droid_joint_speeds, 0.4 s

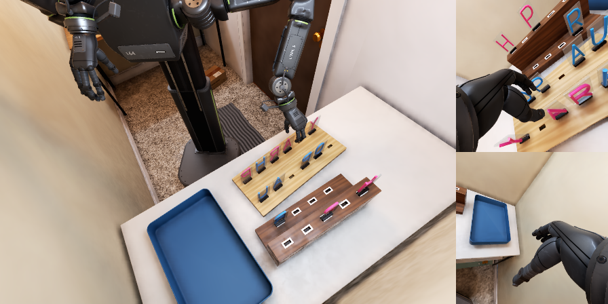R joints 147 16 -109 121 101 -69 100, 385 23 517, 0 0 -100, 100 0 0, 81, tips 13 -10 103, 18 89 104, 3 90 105, -11 90 102, -24 88 86. L joints 54 105 -110 120 4 -41 116, 269 526 146, 0 1 -100, -73 -69 -1, 40, tips 13 -13 104, 20 -66 105, 6 -65 105, -8 -33 55, -18 -33 50. Torso joints 875. Base. Camera 796 439 865, -51 -18 -84, -12 98 -14

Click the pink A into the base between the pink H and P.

[0.00, 0.00, 0.00, 0.00, 0.00, 0.00, 0.00, 0.00, 0.000, 0.000, 0.000, 0.000, 0.000, 0.000, 0.000, 0.000, 0.000, 0.000, 0.000, 0.000, 0.000, 0.000, 0.000, 0.00, -0.01, -0.03, 0.01, -0.05, -0.01, 0.05, 0.51, 0.000, 0.000, 0.000, 0.000, 0.000, 0.000, 0.000, 0.000, 0.000, 0.000, 0.000, 0.000, 0.000, 0.000, 0.000, 0.000, 0.000, 0.000, 0.000]
